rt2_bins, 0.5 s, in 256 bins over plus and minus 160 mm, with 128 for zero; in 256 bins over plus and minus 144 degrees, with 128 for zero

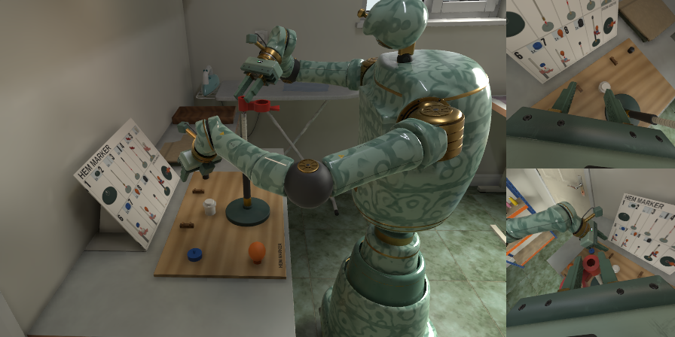R 494 0 416, 52 62 -59, 76 -65 0, 29. L 640 90 216, 39 -46 -80, -76 -65 0, 52. Base. Camera 411 940 713, 6 -87 -49, -100 -5 -3

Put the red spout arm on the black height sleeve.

0 129 127 120 128 128 128 254 128 128 128 128 128 128 134 128 128 128
